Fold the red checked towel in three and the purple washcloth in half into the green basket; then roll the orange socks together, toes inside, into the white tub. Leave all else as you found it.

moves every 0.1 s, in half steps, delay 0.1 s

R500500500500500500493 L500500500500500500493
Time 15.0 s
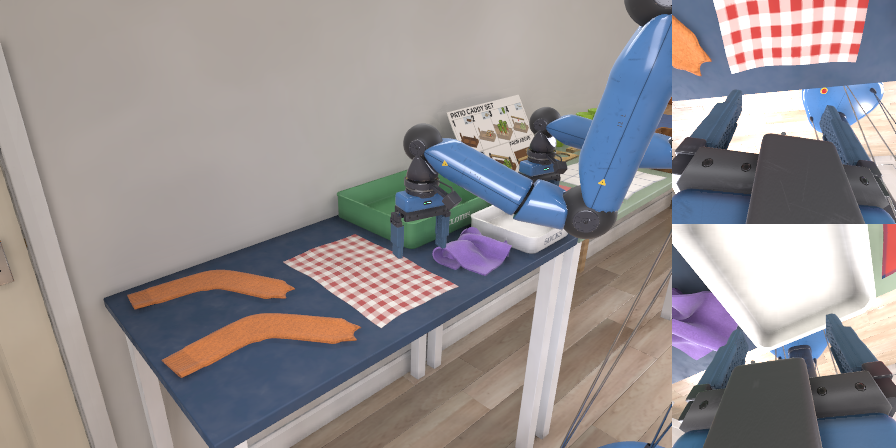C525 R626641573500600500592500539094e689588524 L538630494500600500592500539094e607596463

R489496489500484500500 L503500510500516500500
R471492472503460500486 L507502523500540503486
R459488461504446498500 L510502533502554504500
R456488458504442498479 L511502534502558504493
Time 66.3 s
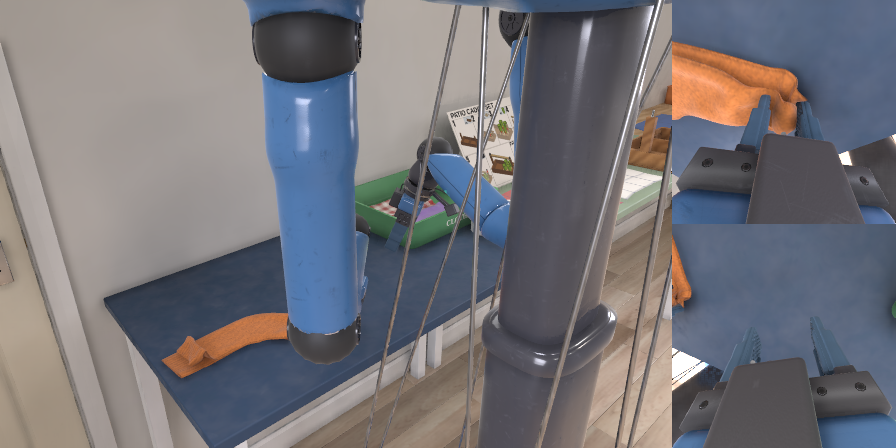C525 R527638522464593510527500596060e583603447 L492665475484599503596516479032e492605394

L496504502502498501490
L497504500502498501490
L500502500500500500490
L500502500499500502490
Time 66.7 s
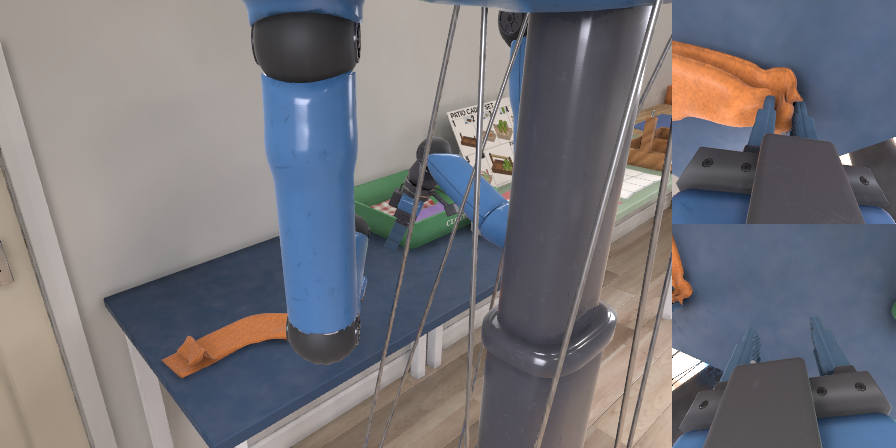C525 R526638522464593510527500596060e583603448 L492665475484599504597517480022e492605393

L500502500499500502490
hold
L500502500501500498493
L500502500501500498493
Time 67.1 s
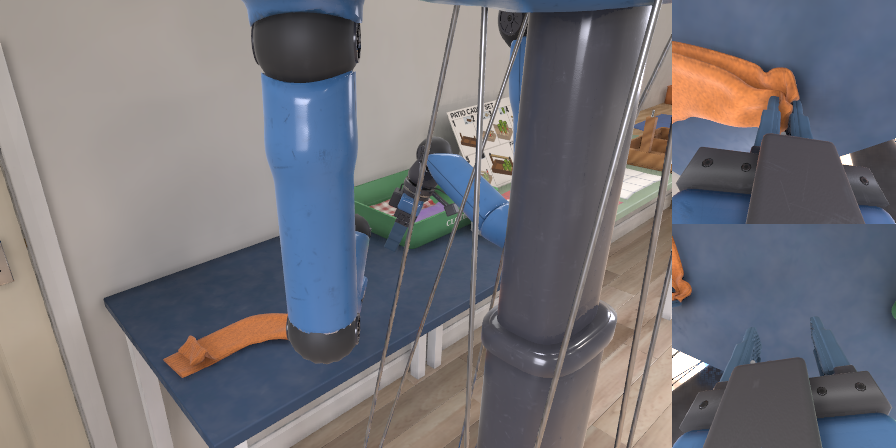C525 R527638522464593510527500596060e583603448 L492665475482598503596518480014e492605394

L499488502498500483494
L495466504495500458500
L485452506493500444500
L477452510493500441500
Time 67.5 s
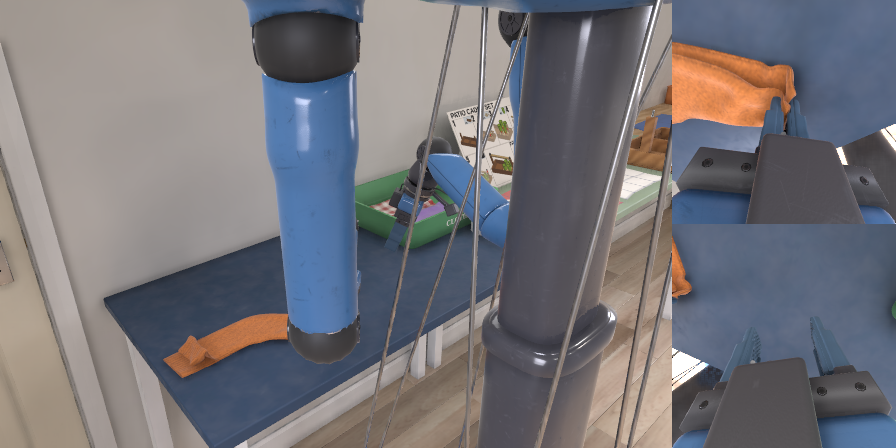C525 R527638522464593510527500596060e583603448 L491662475497600502598503480008e492605394

L470466509494500439500
L461480511491498440500
L453494512491498443500
L446508514491500447500
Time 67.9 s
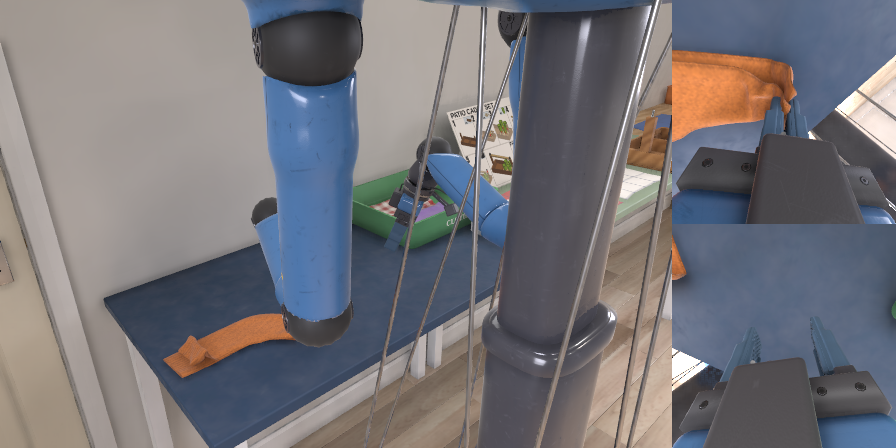C525 R527638522464593510527500596060e583603448 L485655477542591497589458482008e488604404

L449526511490500457500
L458544508493500469523
L475538503496500482500
L489516501
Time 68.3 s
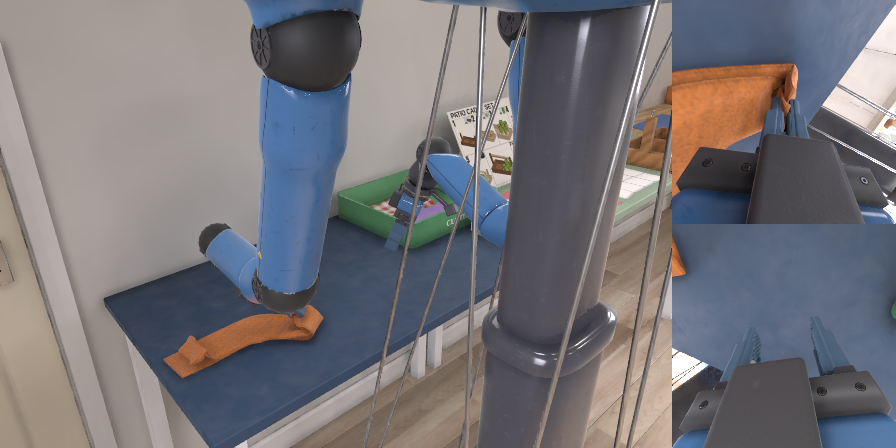C525 R526638522464593510527500596060e583603447 L474660480570571492570430485007e476600419

L498500499
L497502498
L497500498
L497498500
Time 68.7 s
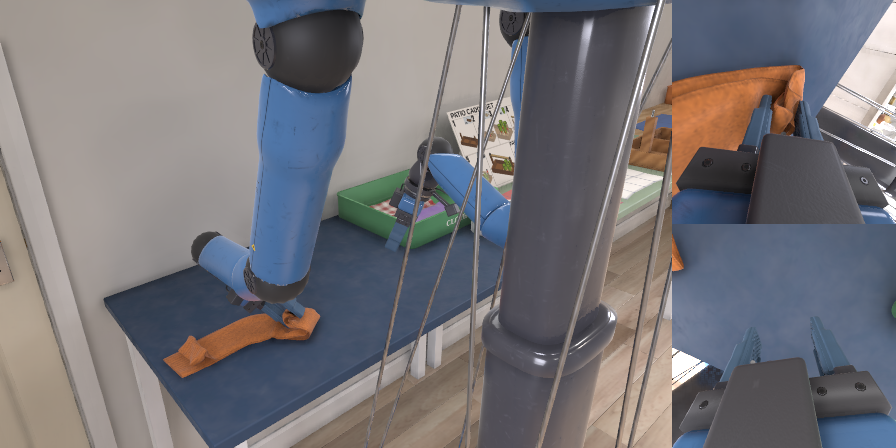C525 R527638522464593510527500596060e583603447 L472661480572569492567428485030e473599422

L494492501499500507500
L487482500502500517500
L484468501504500531500
L487458500506500545508
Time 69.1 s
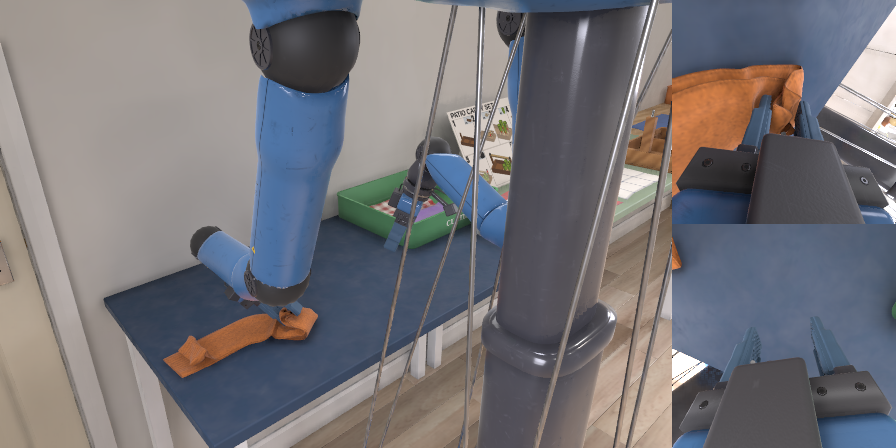C525 R526638522464593510527500596060e583603448 L470659480568573492572432485030e475600420

L497458500508502555500
L511464499507504559517
L524474496506504561500
L533486493506502561505
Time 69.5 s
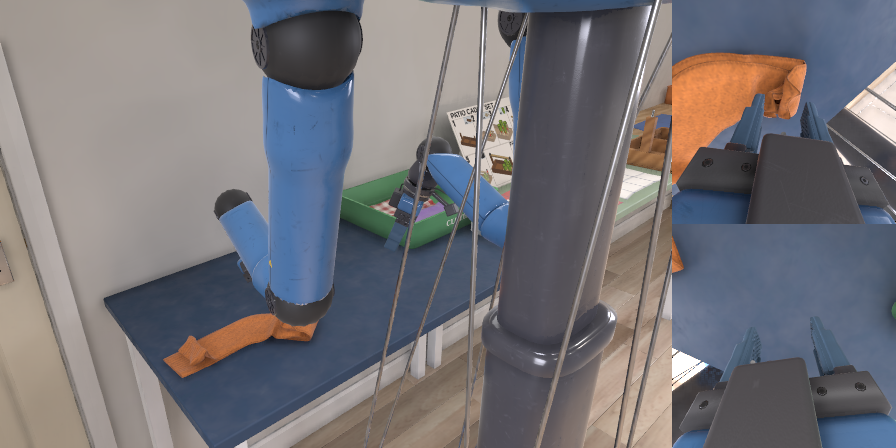C525 R527638522464593510527500596060e583603448 L469650480534594496592466481047e484603411

L542494492509502560500
L546498490512502560500
L533500493511500544500
L512500497
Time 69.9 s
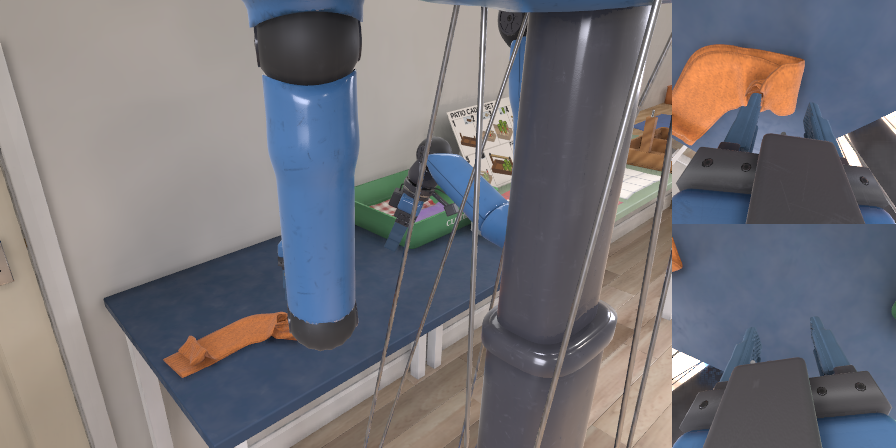C525 R527638522464593510527500596060e583603448 L478648478488599502597512479052e492605399

L500500500500500503500
hold
hold
hold
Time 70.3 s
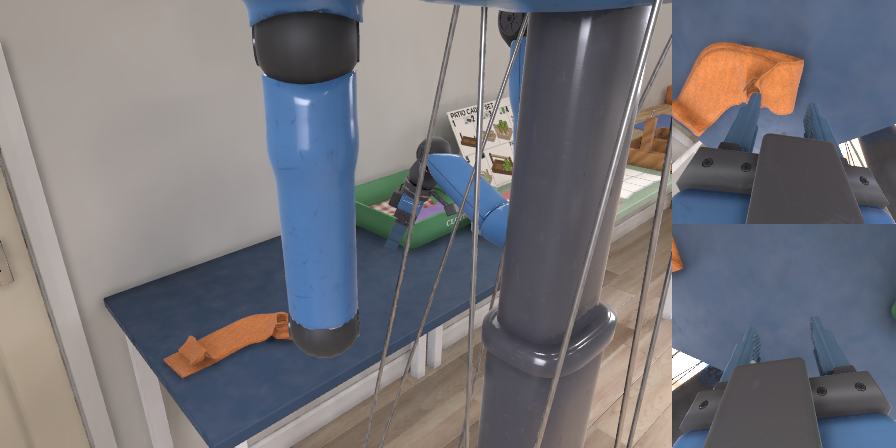C525 R526638522464593510527500596060e583603448 L480648478479598504596521480052e492605397

hold
L503522500504498518500
L502544501507496533500
L499552502505498529500
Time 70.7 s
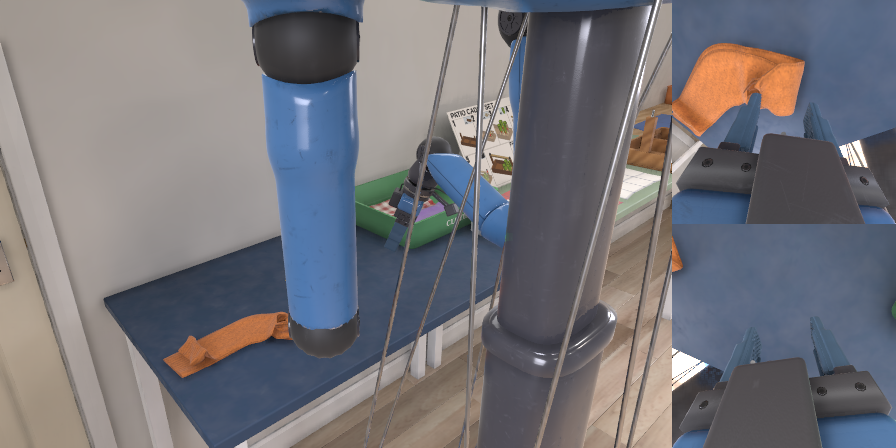C525 R527638522464593510527500596060e583603448 L480650478474597505595526481052e492605396

L493550502503500515500
L489540501502500507500
L489530501502500501460
L489518501500500500460
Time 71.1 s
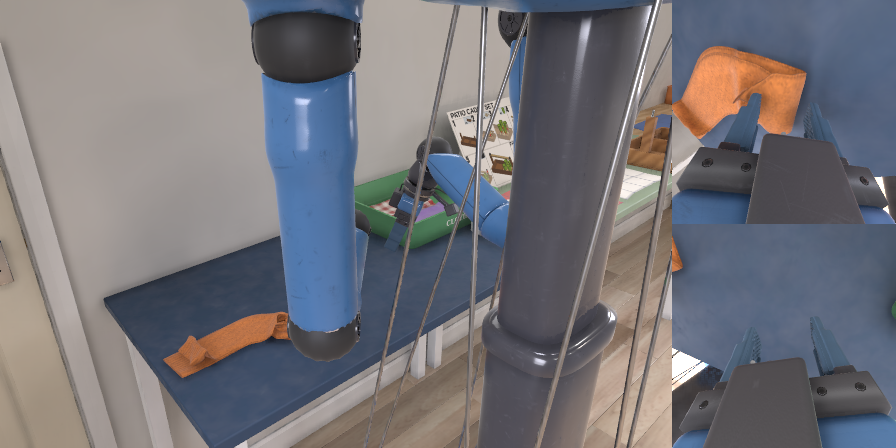C525 R527638522464593510527500596060e583603448 L479660479460591507590540483052e492605395

L489510501500500500460
L489506501
L489506501500500500460
L489504501500500500490
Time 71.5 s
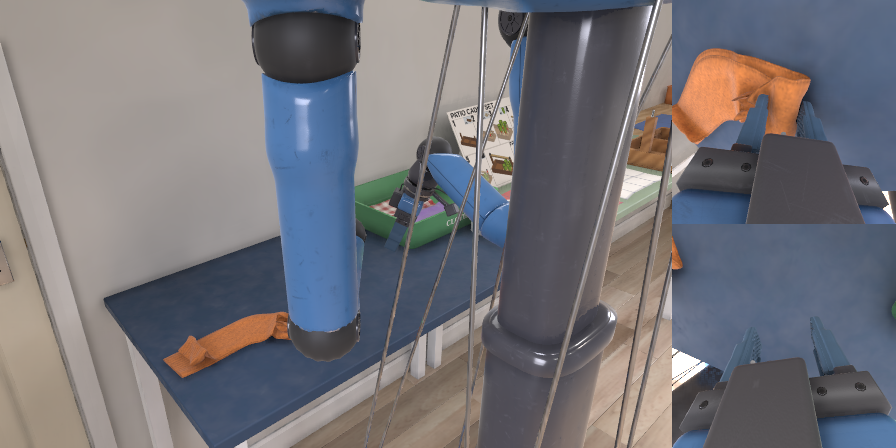C525 R527638522464593510527500596060e583603448 L476663479460591508590540483030e492605395

L490504503500500500492
L493504502500500500493
L497502500500500500493
L498502499500500500493
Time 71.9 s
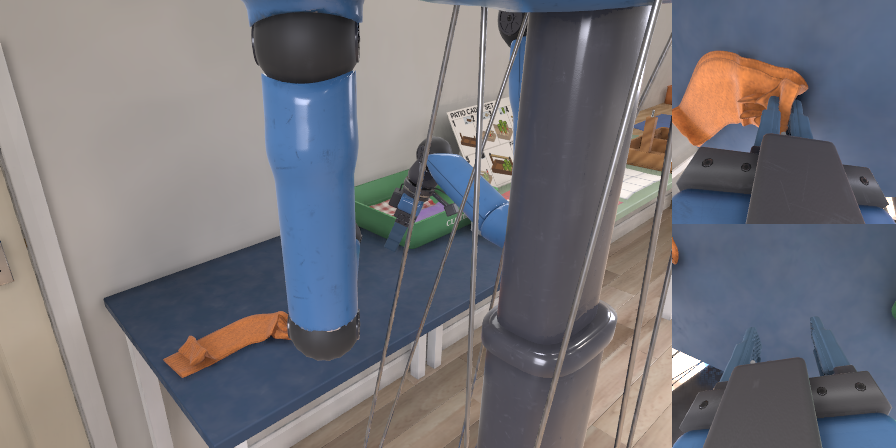C525 R527638522464593510527500596060e583603448 L474664479460592507590540483014e492605395

hold
L500504500500500500495
hold
hold
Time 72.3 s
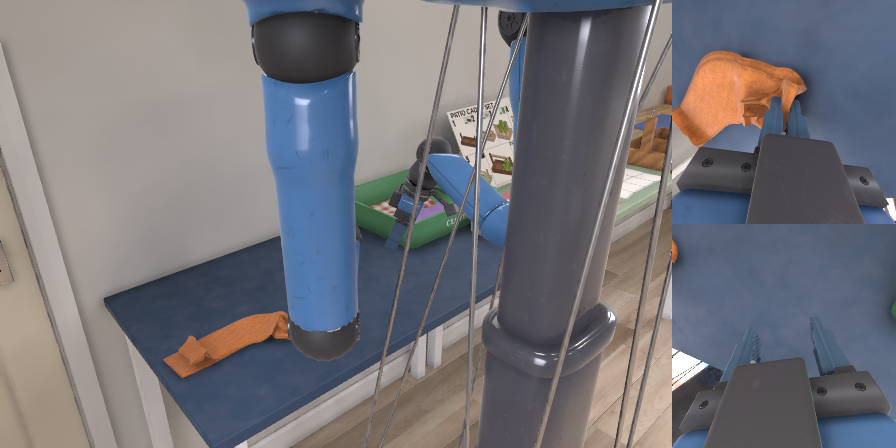C525 R527638522464593510527500596060e583603448 L474664479460591508590541483009e492605395

hold
hold
hold
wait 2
L493474499495496471500
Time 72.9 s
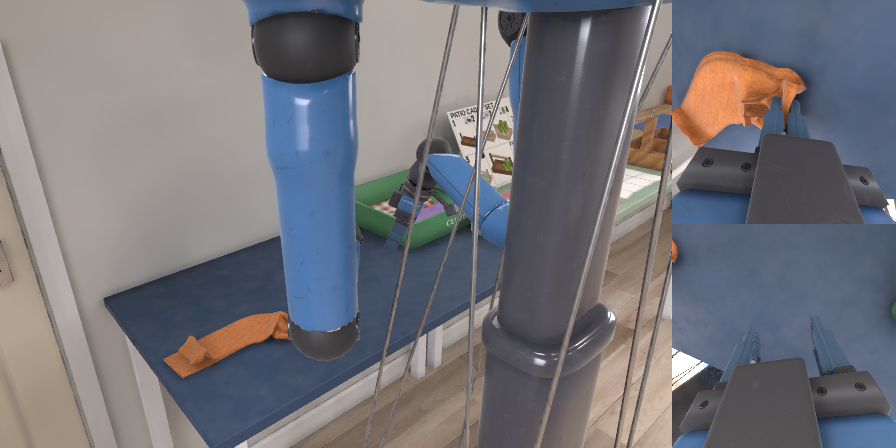C525 R527638522464593510527500596060e583603448 L474664479460591508589541483008e492605395

L486444502493492444500
L478440506494488437500
L474450505494486437500
L471462505495486438500
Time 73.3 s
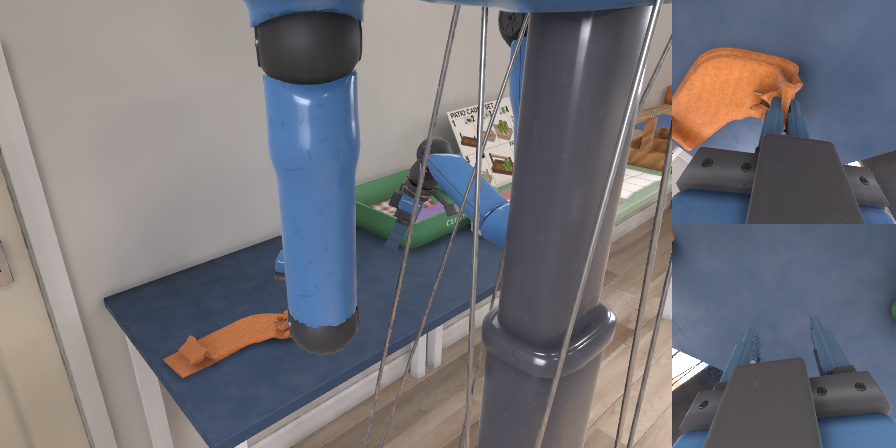C525 R527638522464593510527500596060e583603448 L471655480491600503599509487008e491605400

L469472504497484439500
L466482504498480438500
L462492506501478440500
L461508505503478441500
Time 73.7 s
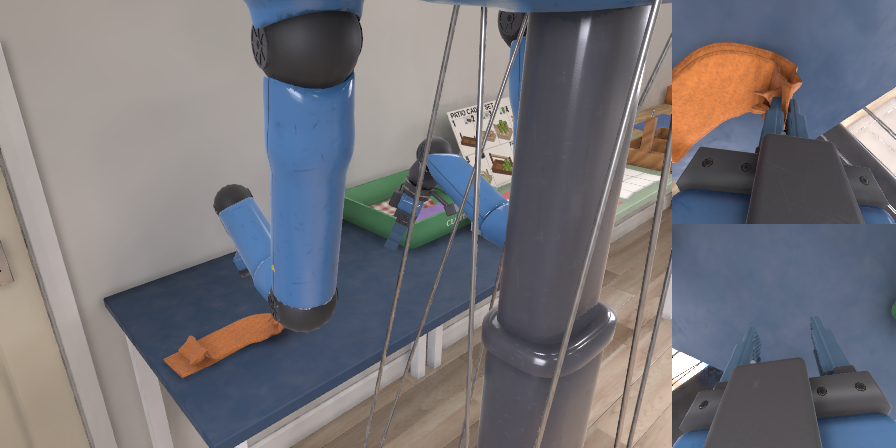C525 R527638522464593510527500596060e583603448 L464649481538593503593462500008e483603411

L464524505505478445500
L469552504505484461500
L477572500503490477523
L488548499
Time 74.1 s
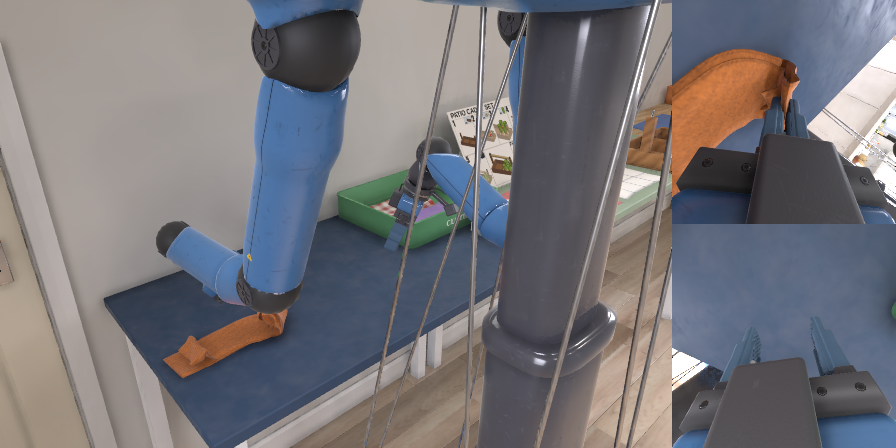C525 R526638522464593510527500596060e583603447 L456655482569571513570430510007e470599417

L496514499500498500500
L498498499
L498496499
L498496499
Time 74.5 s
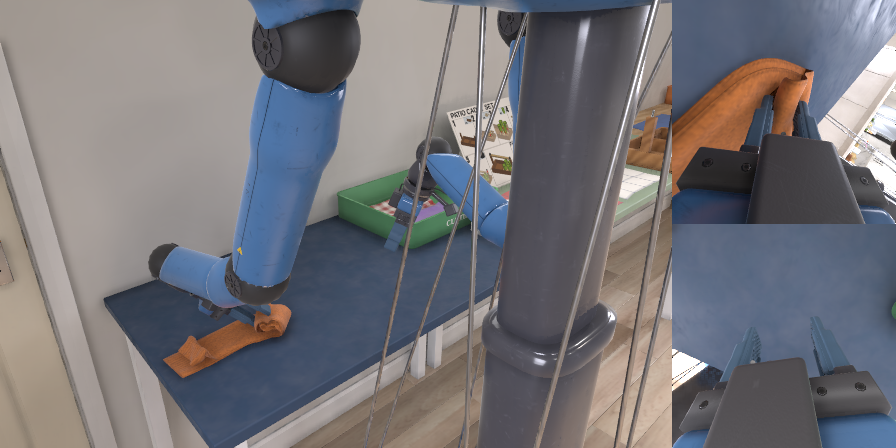C525 R526638522464593510527500596060e583603448 L454660482572568515567426511030e467598419

L497494500499498502500
L491484498497498510500
L485474496496500522500
L491464495494506541500
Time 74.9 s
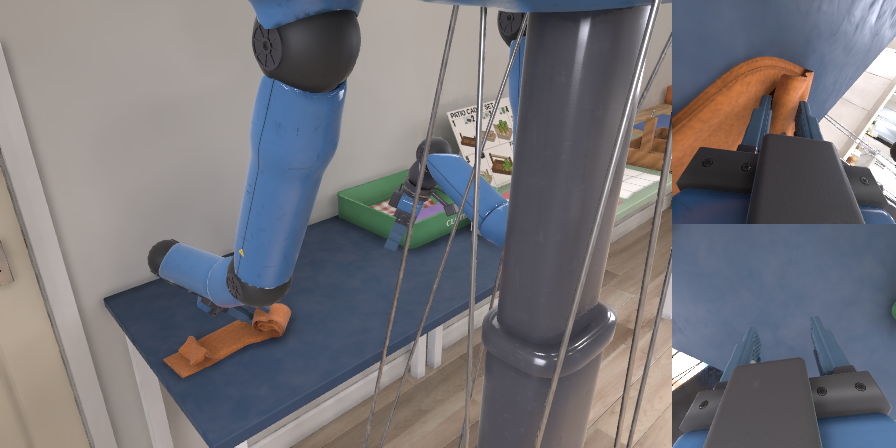C525 R526638522464593510527500596060e583603448 L453658481569570515569429513030e468599418

L502458497491512557510
L523464500491516561500
L539474502491520561520
L544484502493526561500
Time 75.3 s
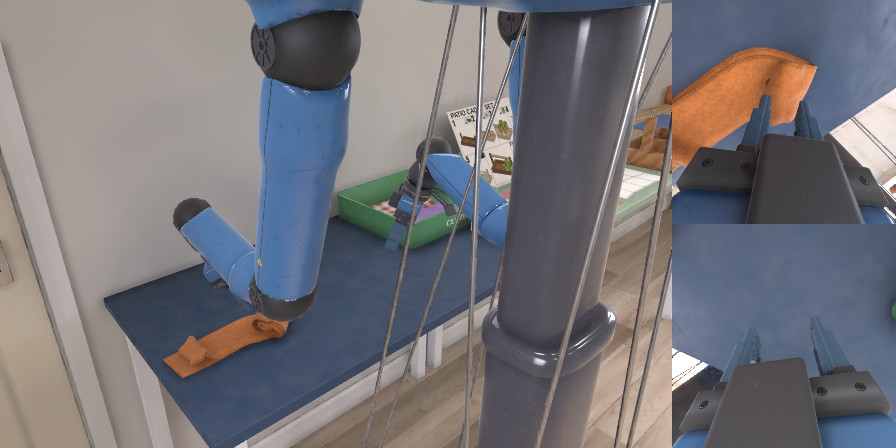C525 R526638522464593510527500596060e583603448 L454650481538592506592461510037e478602413

L546492500499530560505
L545498497503534558500
L541502496505534552500
L525502497504520531500
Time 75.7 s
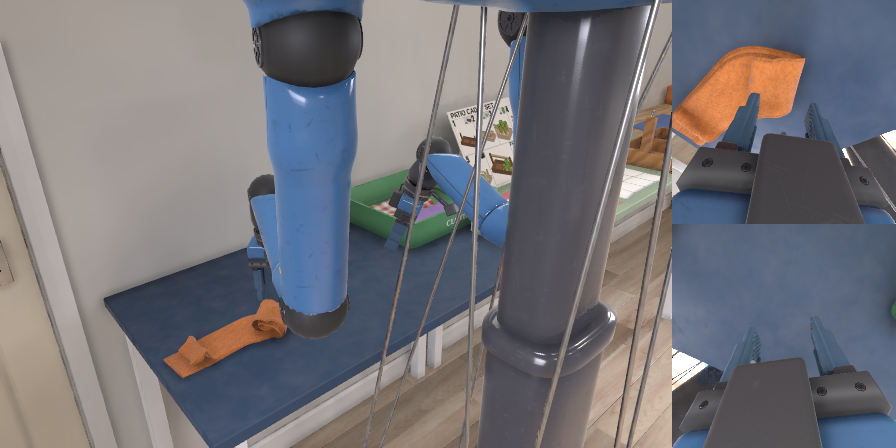C525 R527638522464593510527500596060e583603448 L464648481493600501599507489055e489604405

hold
hold
hold
L499500502500500500500
